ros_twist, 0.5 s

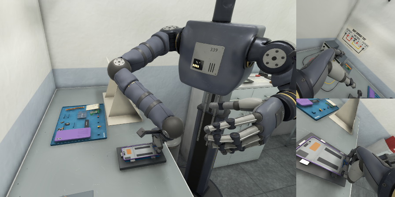R 342 -42 28, -3 -3 -100, -57 -82 4, 4, tips 17 33 106, 18 61 107, 6 44 75, -10 40 66, -21 39 60. L 471 201 358, 35 -88 -32, -93 -37 -1, 96, tips 15 12 123, 21 -106 124, 4 -106 125, -13 -107 122, -28 -104 102. Base. Camera 805 311 555, -67 -60 -45, -69 73 5

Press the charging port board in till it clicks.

right_twist: {linear: {x: -0.011, y: 0.009, z: 0.014}, angular: {x: 0.00, y: 0.00, z: 0.00}}
right_gripper: {position: 0.019}
right_thumb: {thumb_x: -0.004, thumb_y: -0.007, thumb_z: -0.001}
right_index: {index_x: -0.001, index_y: 0.007, index_z: 0.000}
right_middle: {middle_x: 0.000, middle_y: 0.000, middle_z: 0.000}
right_ring: {ring_x: 0.000, ring_y: 0.000, ring_z: 0.000}
right_little: {little_x: 0.000, little_y: 0.000, little_z: 0.000}
left_twist: {linear: {x: 0.000, y: 0.000, z: 0.000}, angular: {x: 0.00, y: 0.00, z: 0.00}}
left_gripper: {position: 0.096}
left_thumb: {thumb_x: 0.000, thumb_y: 0.000, thumb_z: 0.000}
left_index: {index_x: 0.000, index_y: 0.000, index_z: 0.000}
left_middle: {middle_x: 0.000, middle_y: 0.000, middle_z: 0.000}
left_ring: {ring_x: 0.000, ring_y: 0.000, ring_z: 0.000}
left_little: {little_x: 0.000, little_y: 0.000, little_z: 0.000}
cmd_vel: {linear: {x: 0.000, y: 0.000}, angular: {z: 0.000}}
